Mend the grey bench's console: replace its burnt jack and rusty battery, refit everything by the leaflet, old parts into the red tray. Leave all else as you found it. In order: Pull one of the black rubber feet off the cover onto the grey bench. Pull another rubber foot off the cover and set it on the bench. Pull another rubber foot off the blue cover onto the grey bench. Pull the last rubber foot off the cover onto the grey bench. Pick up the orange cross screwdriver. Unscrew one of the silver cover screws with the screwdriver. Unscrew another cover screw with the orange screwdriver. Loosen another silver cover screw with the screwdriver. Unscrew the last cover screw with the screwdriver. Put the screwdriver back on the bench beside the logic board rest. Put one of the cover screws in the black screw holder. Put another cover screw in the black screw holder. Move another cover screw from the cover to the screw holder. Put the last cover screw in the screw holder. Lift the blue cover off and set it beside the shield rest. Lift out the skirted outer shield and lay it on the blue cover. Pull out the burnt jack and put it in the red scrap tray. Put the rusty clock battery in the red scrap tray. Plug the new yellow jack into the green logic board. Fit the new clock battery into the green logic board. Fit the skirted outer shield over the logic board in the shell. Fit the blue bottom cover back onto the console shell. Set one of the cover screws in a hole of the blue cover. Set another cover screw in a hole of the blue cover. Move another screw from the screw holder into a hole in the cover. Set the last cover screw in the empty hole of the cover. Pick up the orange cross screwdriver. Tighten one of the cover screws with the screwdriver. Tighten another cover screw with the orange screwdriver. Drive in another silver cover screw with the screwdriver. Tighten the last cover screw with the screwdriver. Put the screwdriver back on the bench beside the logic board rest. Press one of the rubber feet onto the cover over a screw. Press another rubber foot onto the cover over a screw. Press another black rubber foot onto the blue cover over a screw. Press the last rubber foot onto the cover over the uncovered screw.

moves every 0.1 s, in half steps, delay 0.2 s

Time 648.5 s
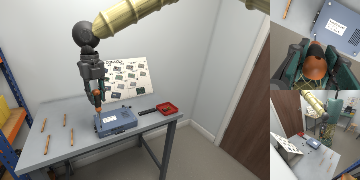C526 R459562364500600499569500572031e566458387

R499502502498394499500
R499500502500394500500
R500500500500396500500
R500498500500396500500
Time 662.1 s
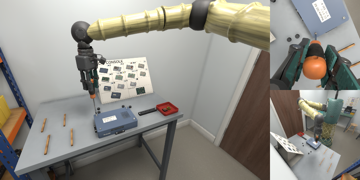C526 R445562390498600502469501405030e564487397

R500510500500568500500
R501510503500598500500
R501508503500604500500
R502508501500606500500
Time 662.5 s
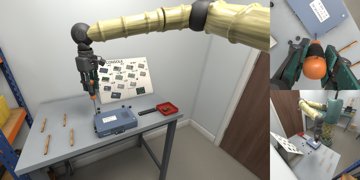C526 R445562390499600502438501421030e564486397

R502508501500606500500
R502508501500606500500
R502508501500604500500
R503508499500604500500
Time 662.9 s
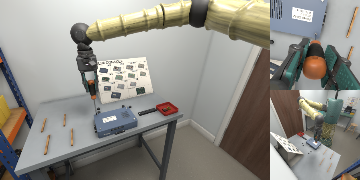C526 R446562390501600502401501488030e563482396

R503508499500606500500
R501508498500606500500
R501508498500606500500e497492496
R501508498500606500500
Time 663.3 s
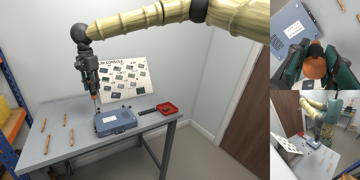C526 R446562390502600501420501560030e561478394

R503508499501604503500
R501508498501604503500
R501508498502606501500
R499508497500608500500
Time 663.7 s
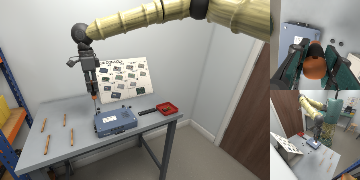C526 R447562390502600499485501599030e561475393

R499508497502608501500
R499508497502610501500
R499508497502610501500
R498508499502610501500
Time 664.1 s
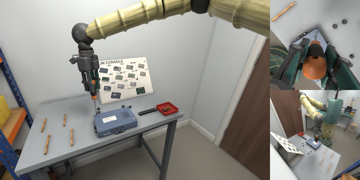C526 R446562389501600498560501580030e560470391

R496508498502610501500
R498508499502610501500
R498508499503610499500
R497508501503610499500
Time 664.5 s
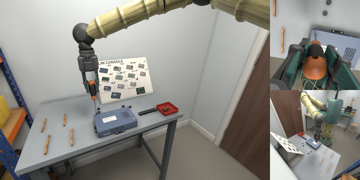C526 R446562389499600498599501512030e559464388

R497508501503610499500
R497508501503606499500
R497508501503570499500
R500508500501528498500
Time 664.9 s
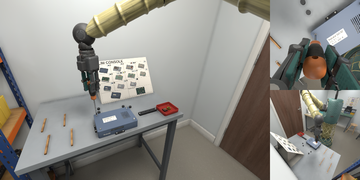C526 R445562389498600499578501438030e556456383

hold
hold
R500498500500480500500
R501490498501454498500
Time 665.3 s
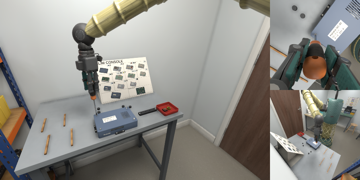C526 R445562389498600499570501429030e555455382

R503490499501426498500
R503494499500404500500
R503498499499394502500
R502500501498390499500
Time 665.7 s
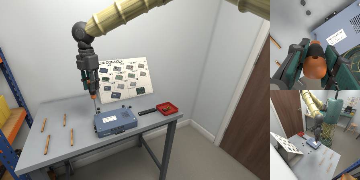C526 R446561389499600499593501463030e557457384

R502500501498392499500
R500498500500394500500
R500498500500396500500
R502498501500396500500
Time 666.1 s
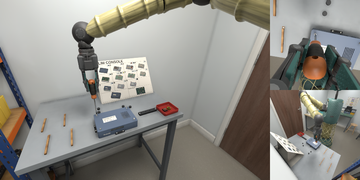C526 R446561389500600498587501550030e560467389

R502500501498396499500
R500500500498394499500
R499500502500394500500
R499500502500396500500
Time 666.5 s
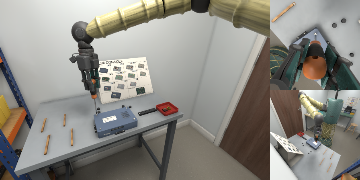C526 R446561390502600499526501597030e561472392

R499498502500396500500
R497500501498396499500
R496500500498396499500
R496498498500396500500
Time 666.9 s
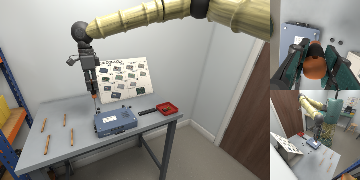C526 R446561390502600500459501591030e562476393

R498500499500396500500
R498500499500396500500
R497500501500394500500
R496498498500396500500
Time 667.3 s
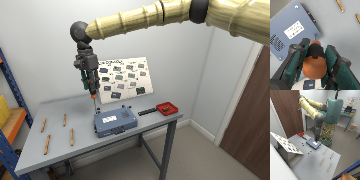C526 R446561391501600502404501527030e562480395

R497500496498396499500
R497500496500396500500
R497502496500396500500
R498508495500394500500e502526508
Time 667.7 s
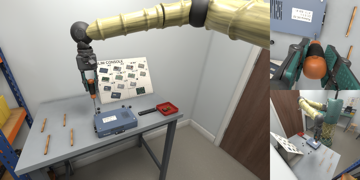C526 R445561390500600502408501460030e563483396

R500514496500404500500
R501512498500474500500
R500508500500554500500
R499508502500596500500
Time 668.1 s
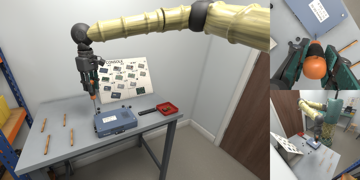C526 R445562390499600502451501413030e564487397

R501508503500606500500
R502508501499606502500
R502508501500606500500
R502508501500606500500
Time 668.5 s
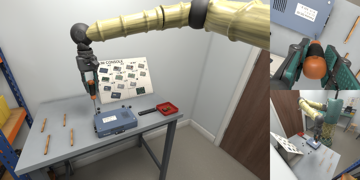C526 R445562390500600502405501468030e563484396

R502508501500608500500e499492497
R503508499502608501500
R503508499502608501500
R503508499499608502500
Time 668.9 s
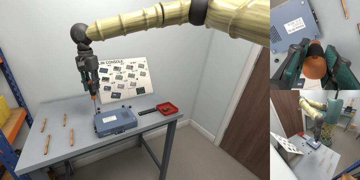C526 R446562390502600502406501535030e562482395

R503508499500606500500
R503508499502606501500
R501508498502606501500
R501508498502608501500
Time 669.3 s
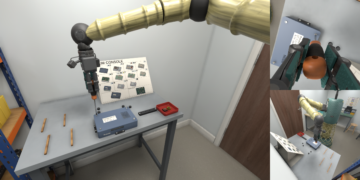C526 R446562390502600500466501594030e562477394

R501508498502608501500
R499508497500608500500
R499508497502606501500
R499508497502606501500
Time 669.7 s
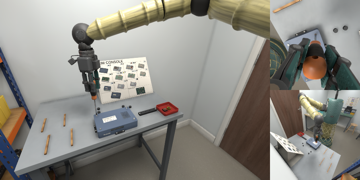C526 R447562390501600499533501594030e561474393

R498508499500608500500
R498508499500608500500
R498508499503608499500
R498508499503608499500
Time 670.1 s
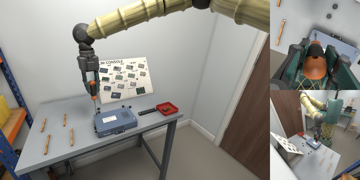C526 R446562389500600498590501544030e560468390

R498508499503610499500e489474483
R497508501503612499500e485472481
R497508501500610500500e481466476
R499508502500580500500e483474480
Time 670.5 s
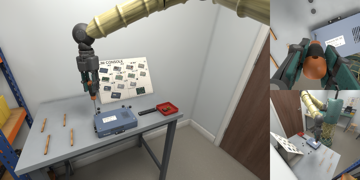C526 R446563389498600499591501457030e557460386

R500508500503538499500
hold
hold
R502498501500480500500
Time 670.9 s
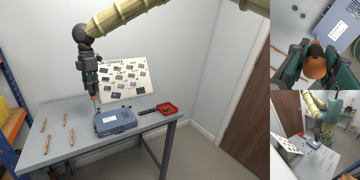C526 R445563389498600500570501429030e556456383

R503490499500454500500
R503488499500426500500
R503494499500404500500
R503498499498396499500
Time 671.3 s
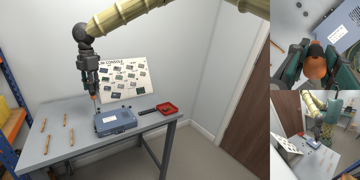C526 R446561389498600499589501454030e558459385

R502500501498396499500
R502500501500396500500
R503500499500396500500
R502498501500394500500
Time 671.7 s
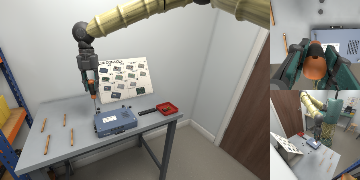C526 R446561389500600498598501521030e560465388

R499500502500394500500
R499500502500396500500
R499500502500396500500
R502500501498396499500
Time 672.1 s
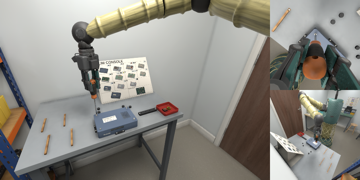C526 R446561390501600499546501589030e561472392

R499498502498396499500
R497498501500396500500
R497500501500394500500
R497498501500396500500
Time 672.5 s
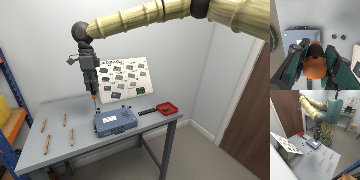C526 R446561390502600500470501595030e562477394

R497500501500396500500
R498500499500396500500
R498500499500396500500
R496498498500396500500
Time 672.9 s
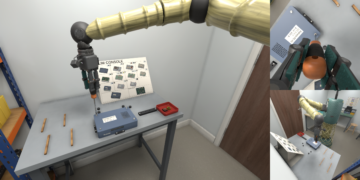C526 R446561391501600501412501547030e563480395

R496500498501394498500
R496500498501394498500e503520506
R497500496498396499500
R497502496498396499500
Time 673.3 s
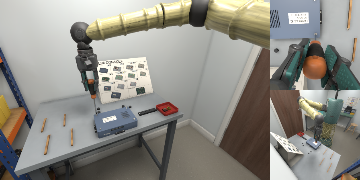C526 R445561391500600503404501471030e563484396

R497508496500396500500
R498512495500402500500
R499512497500466500500
R500508500499548502500
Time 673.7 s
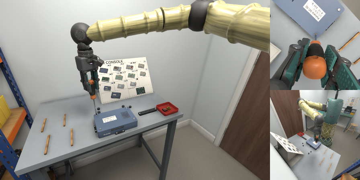C526 R445562390499600502451501413030e564488397

R501508503499592502500
R501508503500604500500e496498498
R502508501500606500500e496496498
R502508501502608501500
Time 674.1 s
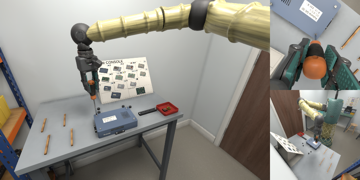C526 R445562390500600502414501448030e563486397

R502508501502608501500
R502508501500608500500
R503508499500608500500
R503508499502606501500
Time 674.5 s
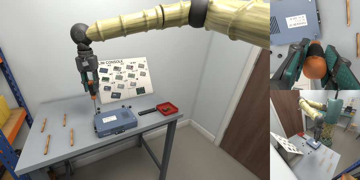C526 R446563391502600501403501524030e562483396

R504508497502606501500
R503508499502608501500
R503508499502608501500
R503508499502608501500
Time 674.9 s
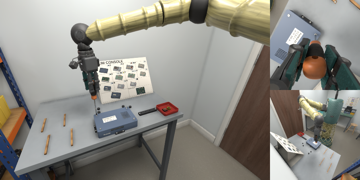C526 R446563390502600500447501585030e562479394

R501508498502606501500
R501508498502606501500
R499508497502606501500e498486495
R499508497502608501500
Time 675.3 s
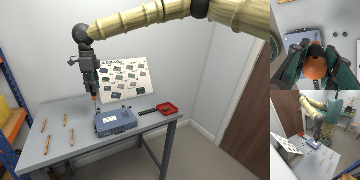C526 R447563390501600499522501598030e562474393

R499508497502608501500
R499508497502606501500
R498508499502606501500
R498508499500608500500
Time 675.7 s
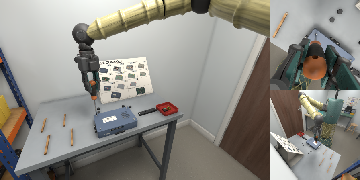C526 R446563389500600498584501554030e561470391

R498508499500610500500
R496508498503610499500
R496508498503612499500
R497508501501612498500
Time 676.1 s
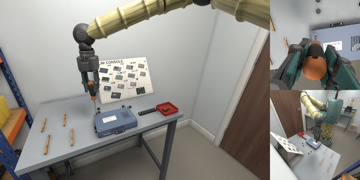C526 R446563389498600499598501479030e559464388

R499508502501584498500
R500508500501540498500
hold
R502508501
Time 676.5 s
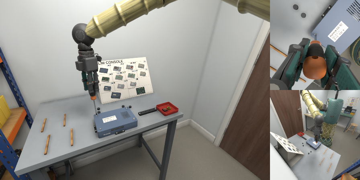C526 R445563389498600500570501429030e556458384

R502508501500502500500
R502502501500490500500
R502492501500468500500
R502488501500438500500
